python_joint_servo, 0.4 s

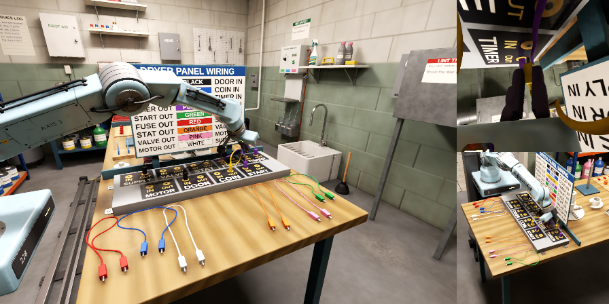R joints 4 65 29 51 -30 39 -23, 845 137 77, 51 28 -81, -46 89 1, 11. Torso joints 447. Base. Camera 445 -574 358, 40 85 -35, 91 -42 1
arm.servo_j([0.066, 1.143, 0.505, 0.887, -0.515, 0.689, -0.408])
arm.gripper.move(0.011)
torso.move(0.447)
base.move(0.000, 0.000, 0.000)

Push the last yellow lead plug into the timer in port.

arm.servo_j([0.087, 1.163, 0.517, 0.851, -0.513, 0.717, -0.455])
arm.gripper.move(0.000)
